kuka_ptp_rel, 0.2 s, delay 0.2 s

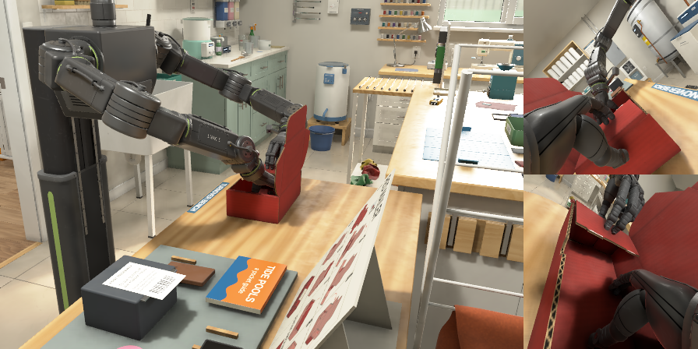R joints 80 31 -111 91 63 -28 25, 531 -38 14, 1 1 -100, 62 78 2, 70, tips 13 -2 105, 20 81 105, 5 80 105, -8 34 56, -18 33 50. L joints 54 42 -68 78 131 -58 -84, 507 93 76, -3 -46 -89, 2 89 -46, 49, tips 13 -9 104, 20 -71 105, 5 -71 105, -9 -34 55, -18 -33 50. Torso joints 759. Base. Camera 879 -1169 535, -29 89 -34, 95 31 2

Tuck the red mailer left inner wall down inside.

R: PTP_REL {A1 0.01, A2 0.00, A3 -0.03, A4 -0.05, A5 0.10, A6 0.05, A7 -0.09}
R: GRIP(68.5)
L: PTP_REL {A1 -0.44, A2 0.10, A3 0.26, A4 -0.64, A5 0.14, A6 -0.39, A7 -0.66}
L: GRIP(31.8)
L: SET_thumb({thumb_x -1.0, thumb_y 5.2, thumb_z 0.0})
L: SET_index({index_x 0.8, index_y -1.6, index_z 0.0})
L: SET_middle({middle_x 0.0, middle_y -2.1, middle_z 0.1})
L: SET_little({little_x 0.0, little_y 0.0, little_z -1.0})
